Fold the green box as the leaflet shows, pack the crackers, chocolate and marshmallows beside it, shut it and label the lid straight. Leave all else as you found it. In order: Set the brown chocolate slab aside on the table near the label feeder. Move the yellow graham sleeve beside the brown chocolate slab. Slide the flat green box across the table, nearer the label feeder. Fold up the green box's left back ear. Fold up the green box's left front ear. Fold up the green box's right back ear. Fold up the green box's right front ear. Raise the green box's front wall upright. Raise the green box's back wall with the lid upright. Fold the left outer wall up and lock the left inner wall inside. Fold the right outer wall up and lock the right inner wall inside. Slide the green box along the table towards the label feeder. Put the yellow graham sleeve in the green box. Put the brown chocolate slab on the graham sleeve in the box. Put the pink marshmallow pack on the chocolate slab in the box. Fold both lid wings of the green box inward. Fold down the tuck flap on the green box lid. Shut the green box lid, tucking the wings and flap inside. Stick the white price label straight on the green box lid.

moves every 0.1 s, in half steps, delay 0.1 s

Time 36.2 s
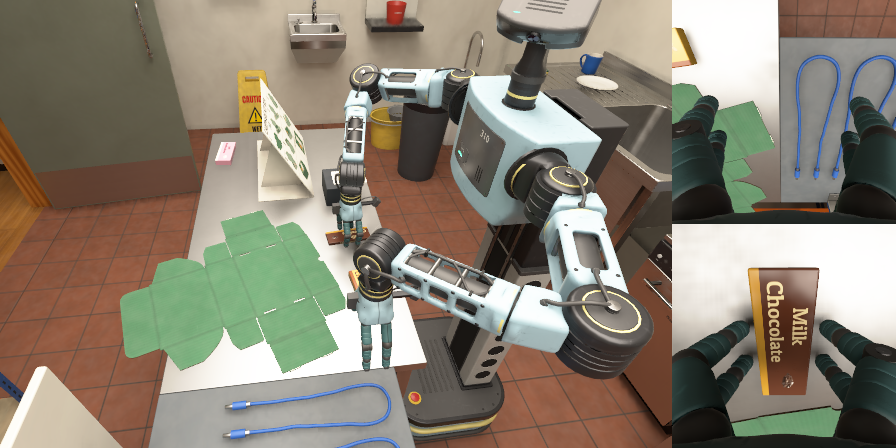C541 R516705471500600500523500403058t519463631i519538631m481538631r481462631e528614538 L522667359500600500513500401112t519566631i519434631m481434631r481566631e588605321

Rt500505500i500495500m500495500r500505500
Rt500505500i500495500m500495500r500505500
Rt500505500i500495500m500495500r500505500
Rt500499500i500500499m500500499r500501500
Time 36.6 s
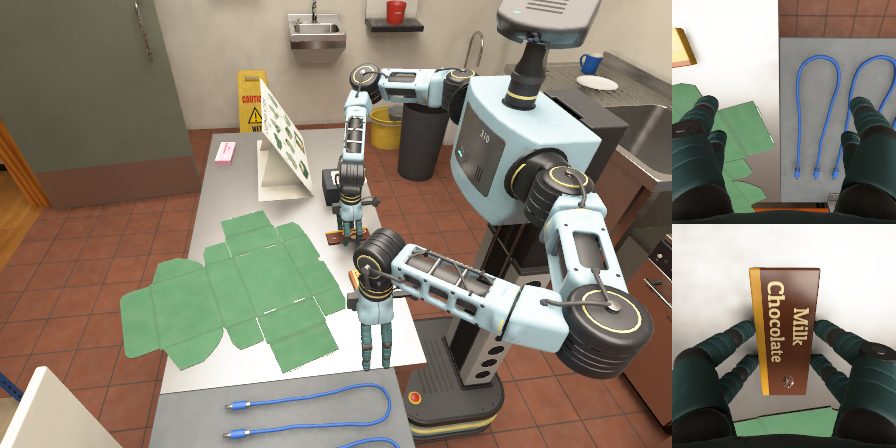C541 R516705471500600500523500403050t519468631i519534631m481534631r481467631e528614538 L522667359500600500513500401112t519566631i519434631m481434631r481566631e588605321

Rt500503499i500494499m500494499r500505499
Rt500507499i500488498m500489498r500510498
Rt500510498i500485497m500485497r500514497
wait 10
R503498503
hold
hold
R503498503
hold
hold
R501446507
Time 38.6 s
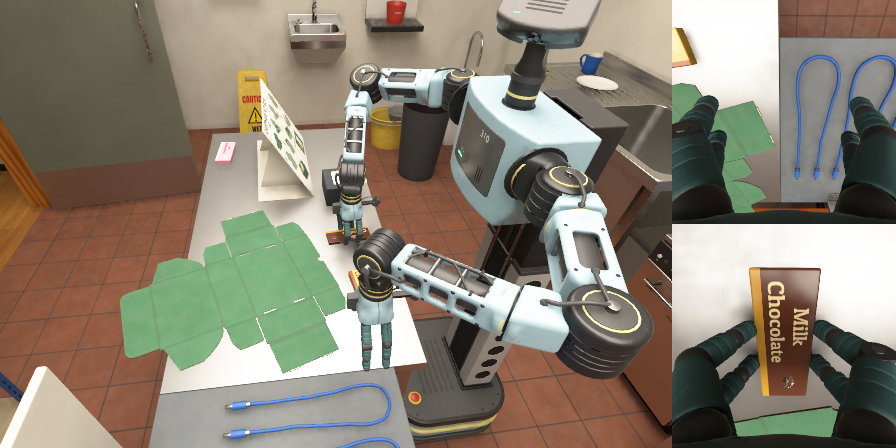C541 R516704472500600500523500403047t519469631i519532631m481532631r481469631e528614538 L522667359500600500513500401112t519566631i519434631m481434631r481566631e588605321

R500396520500502500500
R494364559
R492366600500504500500
R488392634501504499500
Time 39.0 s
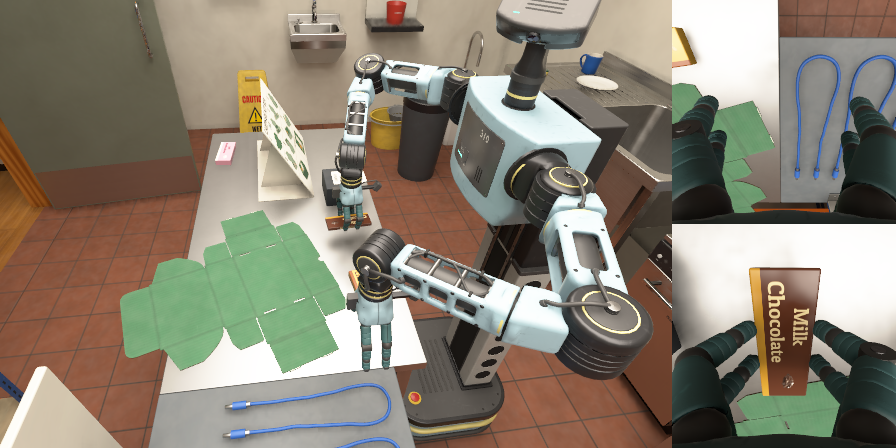C541 R515687479500600500522500403047t519469631i519532631m481532631r481469631e534606548 L522667359500600500513500401112t519566631i519434631m481434631r481566631e588605321

R487422653501504499500
R487448664501506499500
R485464671
R485472677501506499500
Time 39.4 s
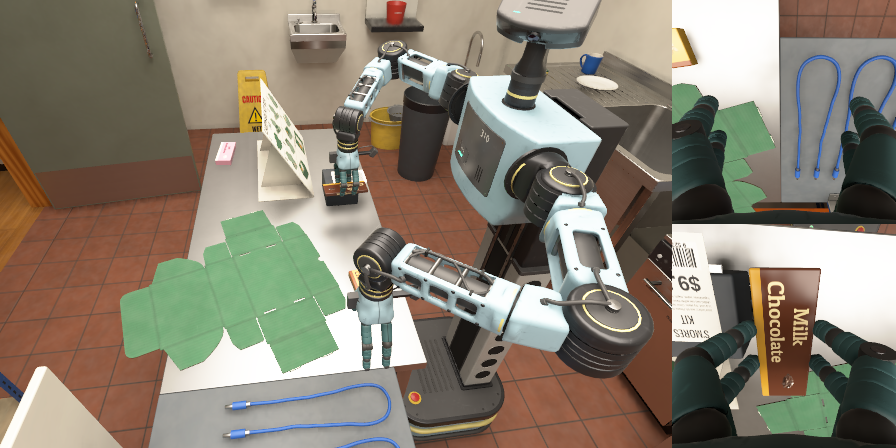C541 R512676504500600500520500402047t519469631i519532631m481532631r481469631e554604565 L522667359500600500513500401112t519566631i519434631m481434631r481566631e588605321

R485478682501506499500
R485486685503506500500
R485494685503506500500
R485508691503506500500
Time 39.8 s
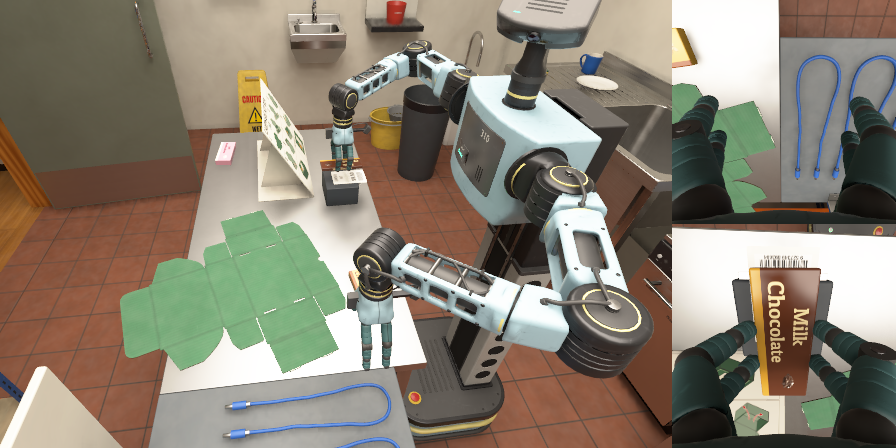C541 R509674532500600499517499401047t519469631i519532631m481532631r481469631e573606572 L522667359500600500513500401112t519566631i519434631m481434631r481566631e588605321

R485528691503506500500e554512506
R488556660501506501500
R493586619
R498624569503504500500
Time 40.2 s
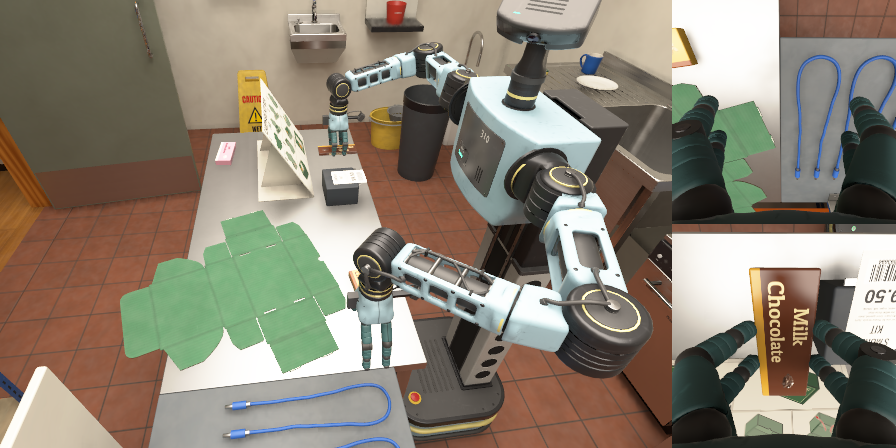C541 R506681559501600499514499401047t519469631i519532631m481532631r481469631e579607573 L522667359500600500513500401112t519566631i519434631m481434631r481566631e588606321

R501646535
R503628514
R504588507
R504546504
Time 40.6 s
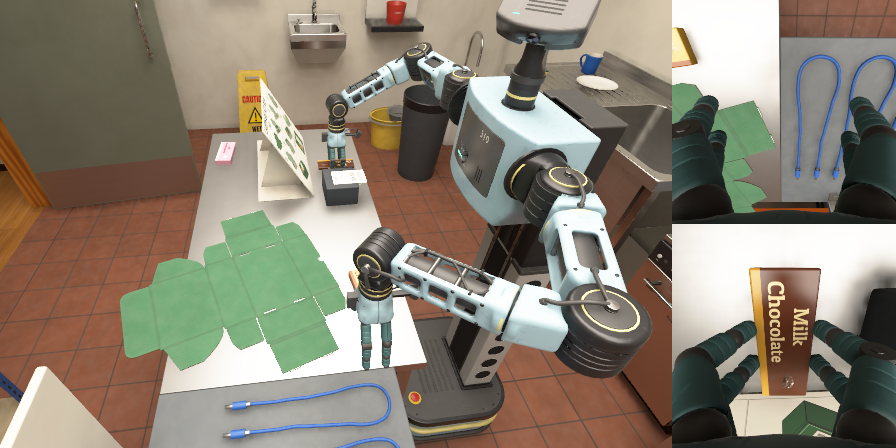C541 R506701563501600500513500401047t519469631i519532631m481532631r481469631e571608572 L522667359500600500513500401112t519566631i519434631m481434631r481566631e588606321

R504518501
hold
hold
hold
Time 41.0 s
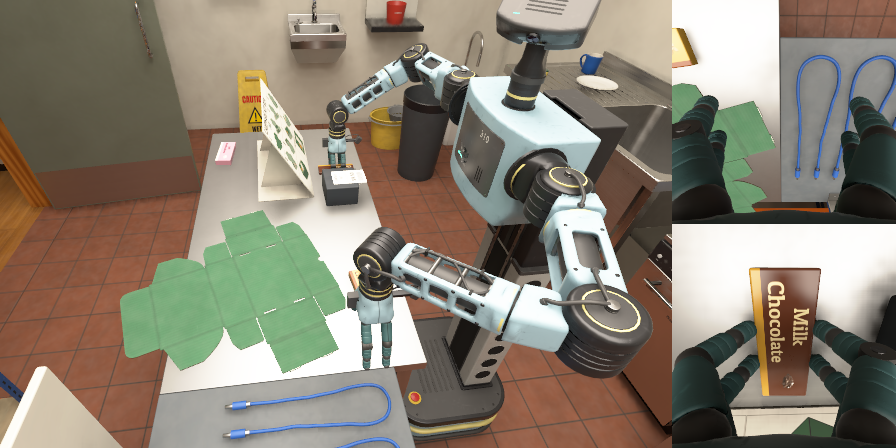C541 R506704563501600500513500401047t519469631i519532631m481532631r481469631e570609572 L522667359500600500513500401112t519566631i519434631m481434631r481566631e588606321

hold
hold
R501498499
R503498497
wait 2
R501498499
